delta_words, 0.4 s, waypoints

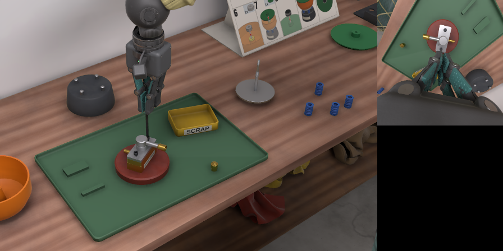R -61 793 1050, 0 100 0, -88 0 47, 4. Camera 957, 2 63 77, 100 -3 0

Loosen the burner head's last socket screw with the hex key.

R left 11 down 2 away 1 ccw 52 close 4
